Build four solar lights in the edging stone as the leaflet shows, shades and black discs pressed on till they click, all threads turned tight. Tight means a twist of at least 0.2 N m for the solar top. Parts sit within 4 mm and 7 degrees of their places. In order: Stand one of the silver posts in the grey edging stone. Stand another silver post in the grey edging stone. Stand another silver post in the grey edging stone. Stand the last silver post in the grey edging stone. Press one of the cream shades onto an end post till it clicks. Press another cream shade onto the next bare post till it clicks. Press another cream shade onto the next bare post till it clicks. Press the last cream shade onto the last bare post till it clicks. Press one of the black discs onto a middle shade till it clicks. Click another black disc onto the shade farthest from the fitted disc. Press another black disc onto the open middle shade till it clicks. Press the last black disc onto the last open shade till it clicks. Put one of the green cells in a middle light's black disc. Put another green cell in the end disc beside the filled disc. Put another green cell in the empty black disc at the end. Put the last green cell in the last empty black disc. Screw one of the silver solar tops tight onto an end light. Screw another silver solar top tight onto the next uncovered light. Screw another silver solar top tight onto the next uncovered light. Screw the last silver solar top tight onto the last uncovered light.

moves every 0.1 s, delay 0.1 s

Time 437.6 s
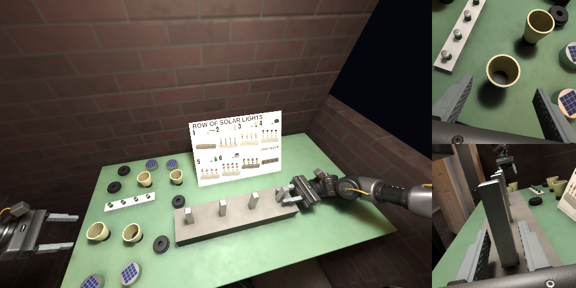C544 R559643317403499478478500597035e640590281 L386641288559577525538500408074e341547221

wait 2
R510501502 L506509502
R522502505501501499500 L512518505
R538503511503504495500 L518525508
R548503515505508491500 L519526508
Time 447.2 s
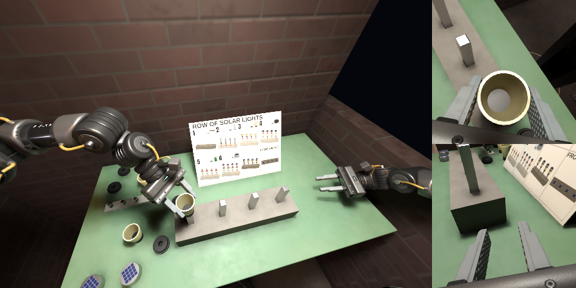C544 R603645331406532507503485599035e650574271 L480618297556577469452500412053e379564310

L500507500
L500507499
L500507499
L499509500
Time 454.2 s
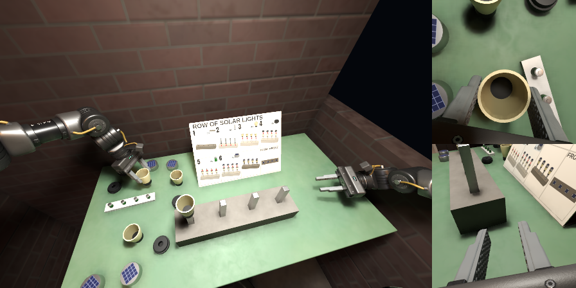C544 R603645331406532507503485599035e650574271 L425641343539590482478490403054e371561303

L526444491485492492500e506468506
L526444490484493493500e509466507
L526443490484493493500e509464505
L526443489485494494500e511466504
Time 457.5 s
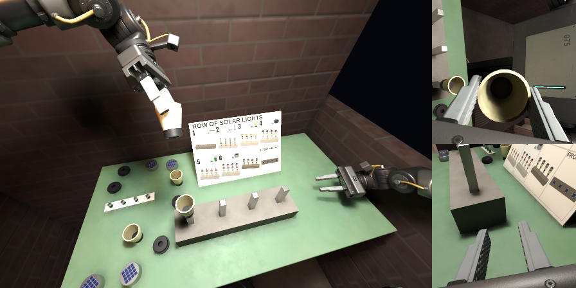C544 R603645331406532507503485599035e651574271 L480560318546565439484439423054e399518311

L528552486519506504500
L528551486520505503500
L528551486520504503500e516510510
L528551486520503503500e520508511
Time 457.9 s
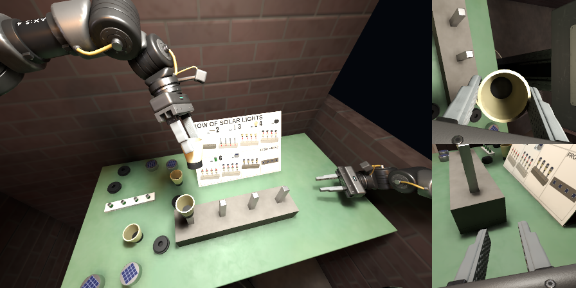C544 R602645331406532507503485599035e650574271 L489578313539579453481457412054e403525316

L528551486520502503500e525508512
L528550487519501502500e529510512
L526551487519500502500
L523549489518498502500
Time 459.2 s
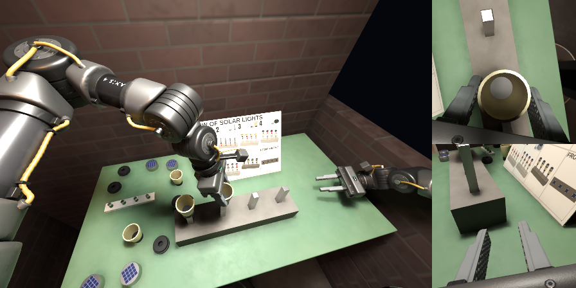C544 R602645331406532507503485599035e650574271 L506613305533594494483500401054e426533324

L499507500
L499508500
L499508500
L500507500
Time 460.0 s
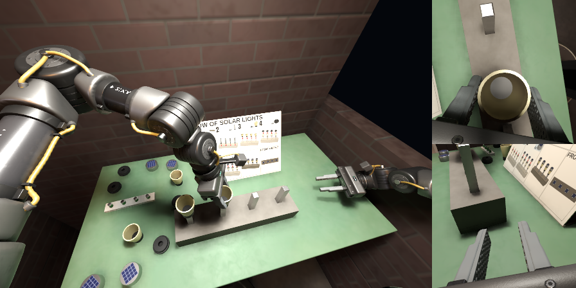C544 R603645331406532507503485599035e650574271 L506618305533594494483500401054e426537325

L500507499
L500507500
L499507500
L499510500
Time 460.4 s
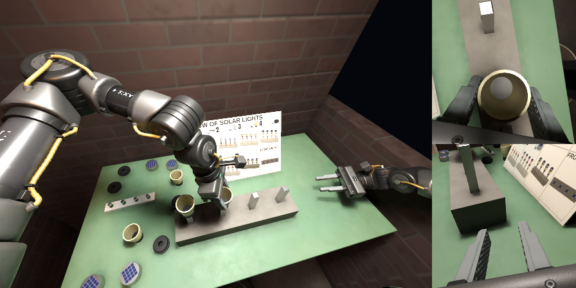C544 R603644331406532507503485599035e650574271 L506620305533594494483500401054e426539326

L499512500
L499514501
L500501501500500500500
L499501501
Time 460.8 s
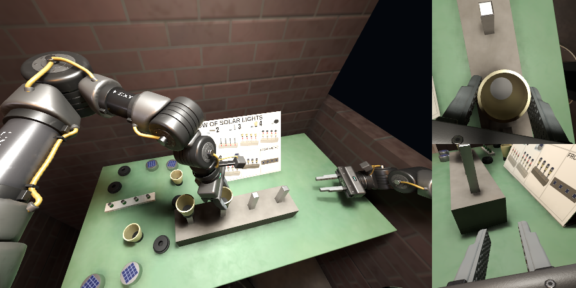C544 R603645331406532507503485599035e650574271 L506620305534594494483500401054e426539326

hold
hold
hold
hold
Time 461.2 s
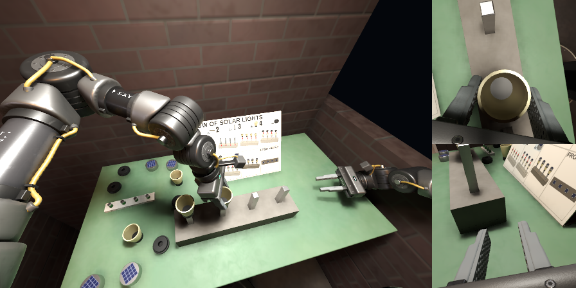C544 R603644331406532507503485599035e650574271 L506620305534594494483500401054e426539326

L500501500500500501516
hold
hold
L499501500
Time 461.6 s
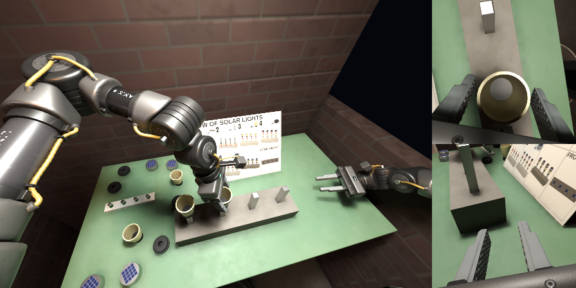C544 R602644331406532507503485599035e650574271 L506620305533594494483500401070e427539326

hold
hold
hold
R499501499 L500500500
R492502493498500500500 L497492500
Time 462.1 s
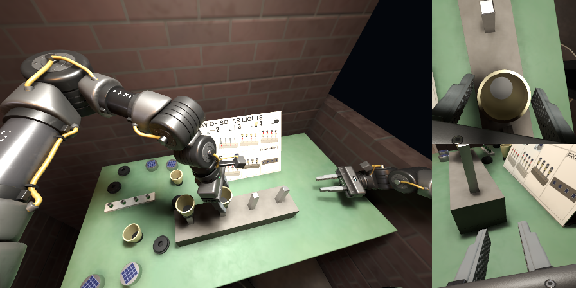C544 R602645331406532507503485599035e650574271 L506620305533594494483500401070e426539325

R484503487496500500500 L491483501499500500500
R479504484495499501500 L478476501497501499500
R480504484495499501500 L466475499494502498500
R486503490 L454482498493502496500
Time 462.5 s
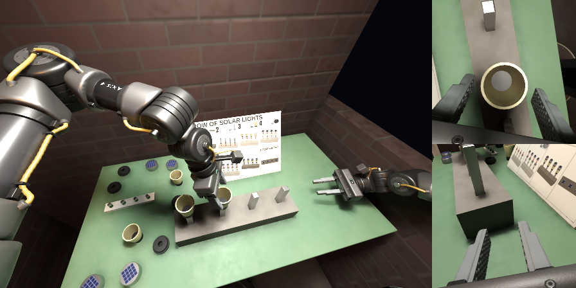C544 R596646326405531505502490599035e651574269 L500613305534594492482497402070e415534323

L448492497492502496500e433505481
L445500495492501495500e432511475
L446505493493501495500
L446509491494501495500
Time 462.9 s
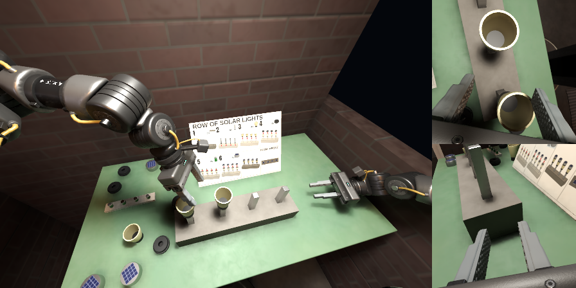C544 R594646324405531504502492600035e652574268 L481609304539590482480489403070e388538314

L447511491495501495500
L447513490496501494500
L448515489497501494500
L450518488498501494500e452517451
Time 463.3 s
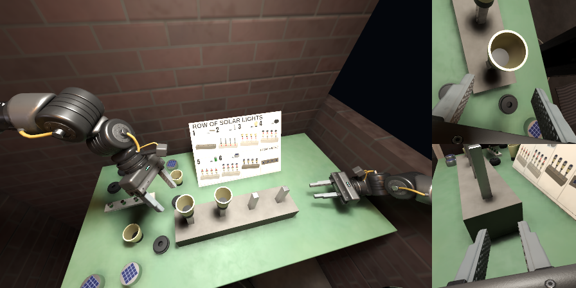C544 R594646324405531504502492600035e652574268 L457614300547585475477484404070e365547297

L450519488499500494500
L451520488500500493500
L451522488500500493500
L453523487501500493500
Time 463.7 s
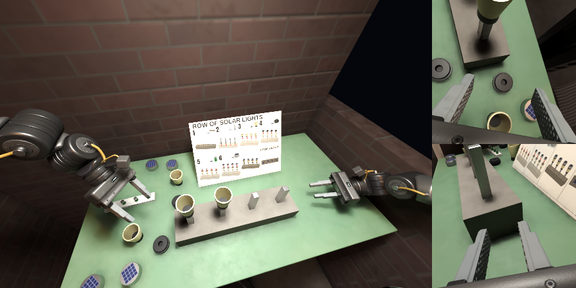C544 R594646325405531504502492600035e652574268 L437621295555579474476486404070e349554275

L453524487502500493500
L455525486503500493500
L458525486504500493500
L466521488503500494500
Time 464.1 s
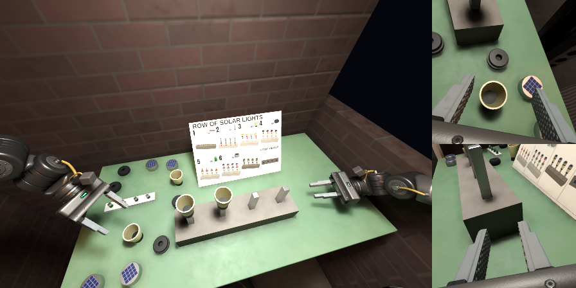C544 R594646325405531504502492600035e652574268 L421629290562575477475491404070e342559255

L476515492503500495500
R500501500 L488509496
hold
hold
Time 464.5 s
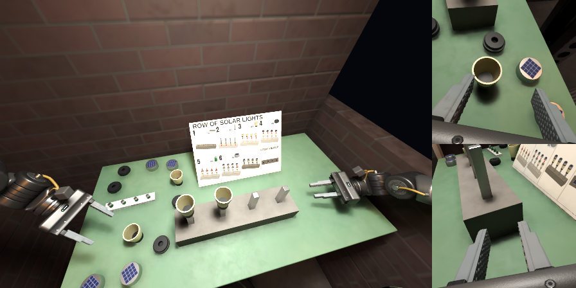C544 R594646324405531504502492600035e652574268 L413635287567571479474496403070e341560249

hold
hold
B499500496
B495500485
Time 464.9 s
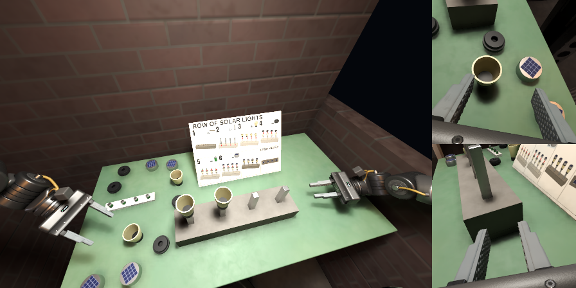C544 R594646324405531504502492600035e652574268 L413634287566572479474496403070e341560249

B490500468
R502501498 L501500500 B485501451
R502501497500501500500 B482501438
R502501498 B479501430
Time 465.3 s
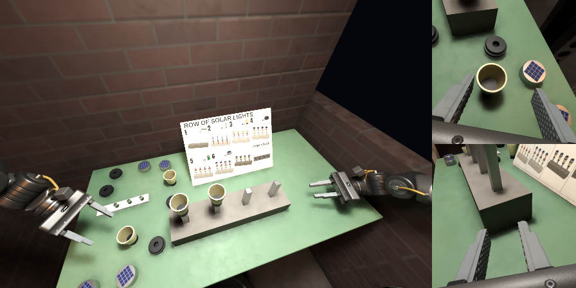C544 R594646324405532504502492600035e652573268 L413634287566572479474496403070e341560249

L501501500 B478502427
B478502428
B479501433
B482501443
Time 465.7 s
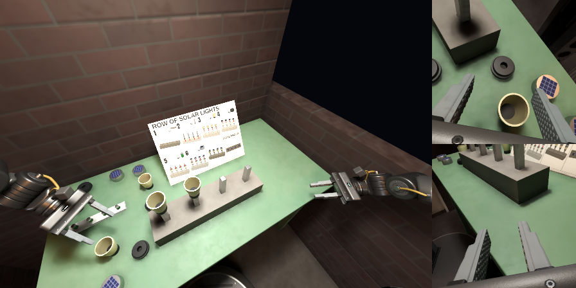C544 R594646324405532505502492600035e653573263 L413634288566572479474496403070e341560252

B487501456
L498502500 B491500470
hold
R498501502 L498502500
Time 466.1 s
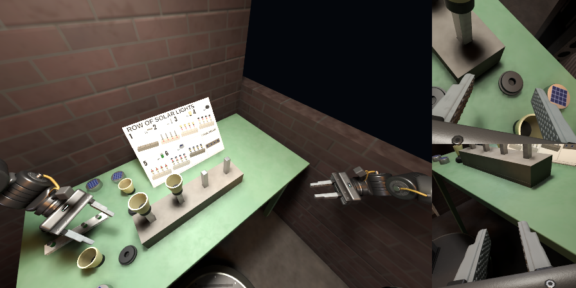C544 R594646324405531505503492600035e652574267 L413634287566572479474496403070e340560249

hold
hold
hold
L499501499500500500504
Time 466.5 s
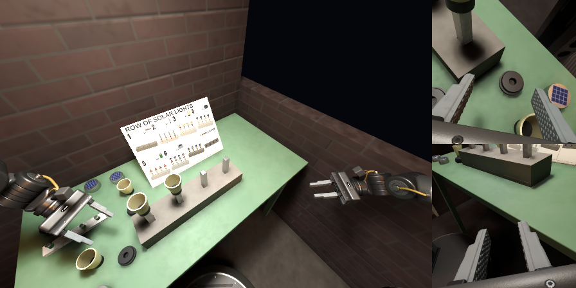C544 R594646324405532505502492600035e652574267 L413635287566572479474496403070e341560249

L493504496
L484507492501499501500
L471508486502498502500
L461508481503497503500
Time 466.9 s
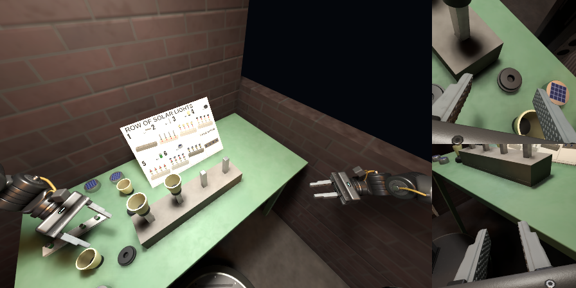C544 R594646324405532505502492600035e652574267 L407636284566573481476496403074e340560243

L456509476503498503500
L458510476503499503500
L468511480502500503500
L481511486
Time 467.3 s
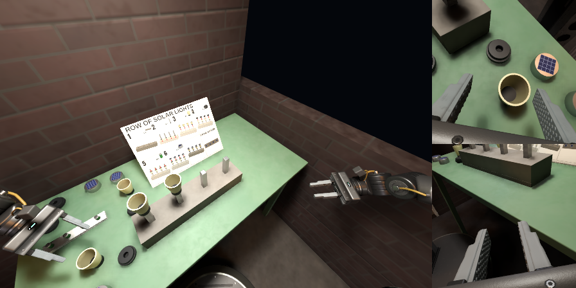C544 R594645325405532505502492600035e652574268 L391640276564576485478500402074e339560230

L493509492501500501500
L498505497
hold
hold
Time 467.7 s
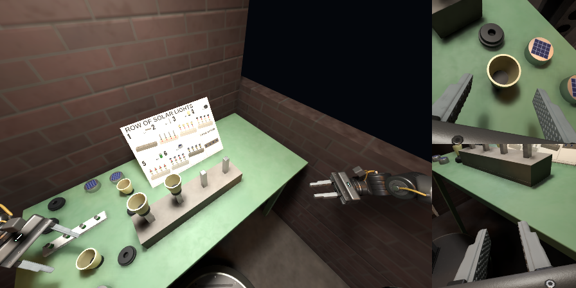C544 R594646324405532505502492600035e652574268 L389642274563576486478500402074e339559228

L507509499
L514517497
L519524495
L520525495
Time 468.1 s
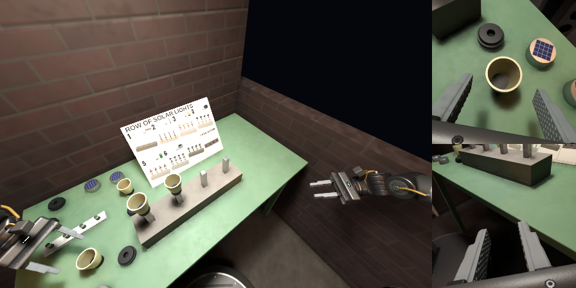C544 R594646324405532505502492600035e652574268 L394648272563576486478500403074e339560230

L518524495
L515520496
L511515497
L509511498500500501460
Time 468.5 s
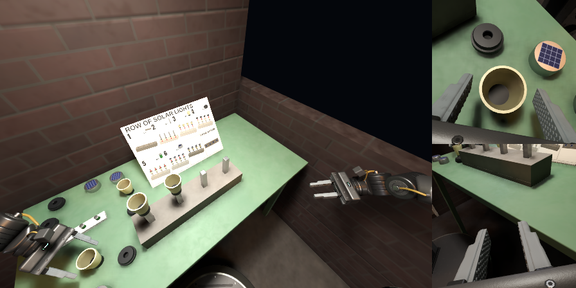C544 R594646324405532505502492600035e652574268 L400655271563576486478500403074e339562235

L506507499500500501460
L503504500500500500460
L500502500500500500460
L499502500500500500460
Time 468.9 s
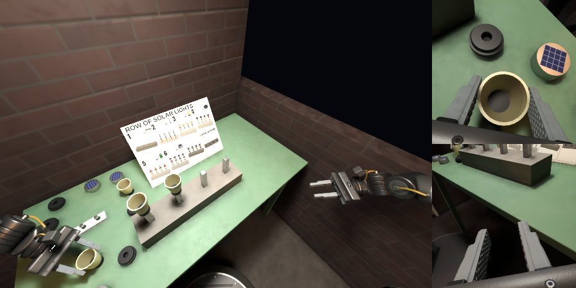C544 R594646324405532505502492600035e652574268 L401656271562577486478500403053e339562236

L500502500500500500490
L500502500500500500490
L500502500500500500490
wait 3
L501491501499499499500
L504479503497499498500
L511466509493498495500
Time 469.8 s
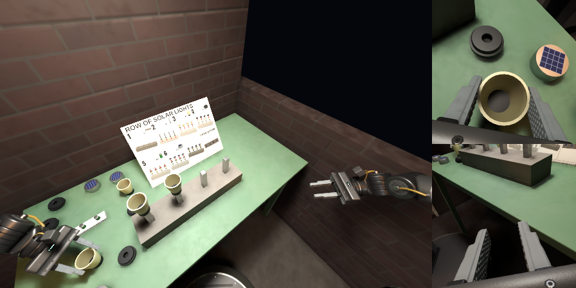C544 R594645324405532505502492600035e652574268 L402651272564575485479498402053e339561235

L519457517489496491500
L524453522486495490500
L526453524485496490500
L527452525485497490500
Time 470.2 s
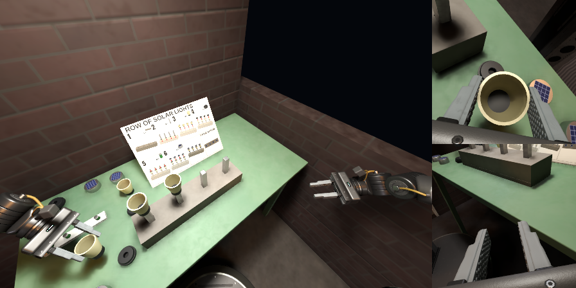C544 R594646324405532505502492600035e652574267 L410635279573565477483485403053e340561241

L527451525485496491500
L527452525486496492500e503492526
L528452525486497493500
L527453525487498494500
